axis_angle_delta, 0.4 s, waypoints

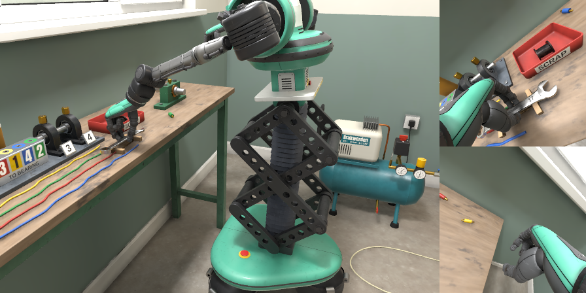R 418 -348 966, 6 -1 -100, 98 -17 6, 17, tips 15 24 125, 15 69 125, 6 44 75, -10 40 66, -21 39 60. L 386 419 827, 2 -1 -100, -100 -5 -2, 13, tips 15 -33 124, 24 -61 126, 6 -61 125, -10 -41 58, -21 -40 53. Base. Camera -222 1234 1227, 32 -86 -40, -93 -36 1

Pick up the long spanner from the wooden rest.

right position: 0.0 0.0 0.0; gripper: 1.7; thumb: 0.0 0.0 -0.1; index: 0.0 0.0 0.0; middle: 0.0 0.0 0.0; ring: 0.0 0.0 0.0; little: 0.0 0.0 0.0
left position: -0.2 0.1 10.0; gripper: 0.0; thumb: 0.2 -1.6 -0.6; index: -0.2 0.9 -0.3; middle: 0.0 0.7 -0.3; ring: -0.1 -0.3 -0.2; little: 0.0 -0.2 -0.2
base: 0.0 0.0 0.0
